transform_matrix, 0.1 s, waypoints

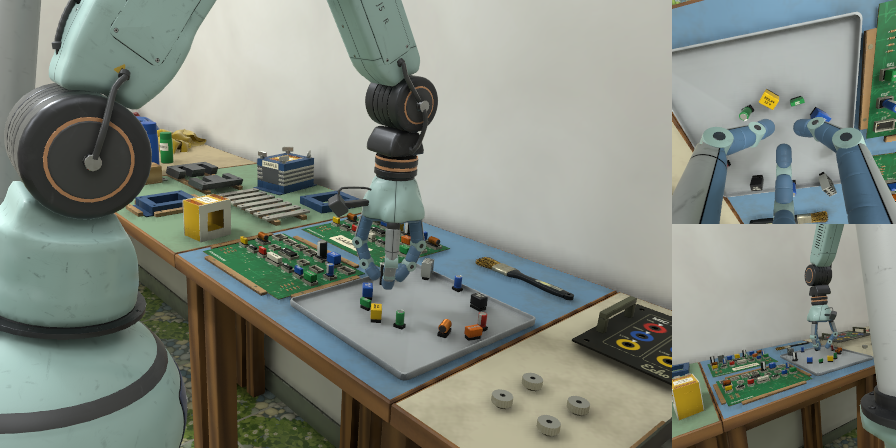R 373 29 64, -1 1 -100, 53 85 1, 24, tips 0 -20 146, 17 10 146, -17 10 146. Base. Camera -108 -641 411, 48 82 -31, 87 -49 3
matrix: -0.849 0.528 -0.006 0.373 0.528 0.849 0.010 0.029 0.010 0.006 -1.000 0.064; gripper: 0.024; thumb: 0.000 -0.020 0.146; index: 0.017 0.010 0.146; middle: -0.017 0.010 0.146
base: 0.000 0.000 0.000

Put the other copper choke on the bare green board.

matrix: -0.987 0.163 0.000 0.397 0.163 0.987 0.000 -0.034 0.000 0.000 -1.000 0.061; thumb: 0.000 -0.019 0.146
